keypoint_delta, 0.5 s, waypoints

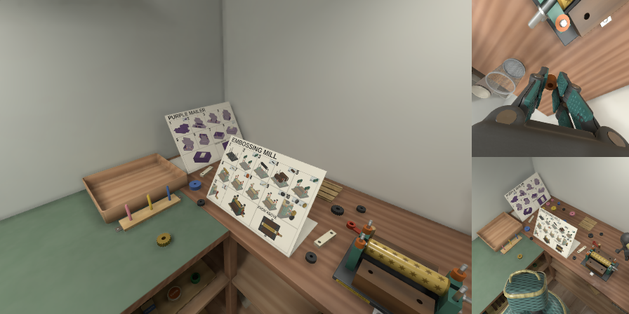R 617 411 288, 23 97 -4, 20 -1 98, 19. Base. Camera 598, 0 47 88, 100 0 0

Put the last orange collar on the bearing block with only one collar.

R378490461500500505499501487 B500500500
